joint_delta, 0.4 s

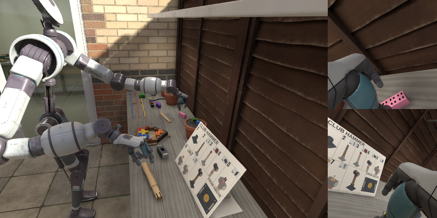R joints -18 46 16 121 -4 -54 58, 517 -600 949, 37 -28 -88, 76 -46 46, 36, tips 22 19 153, 22 96 155, 8 54 93. L joints 59 7 -33 48 -2 -67 53, 939 163 859, 2 2 -100, -88 -47 -3, 29, tips 22 -24 153, 22 -92 155, 9 -54 93. Torso joints 562. Base. Camera 453 -1340 1571, 19 89 -42, 98 -20 2

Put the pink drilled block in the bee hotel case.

R500500501500501501500501t500500500m500500500 L502496498480493522505499t500500500i500500500m500500500 B500500500
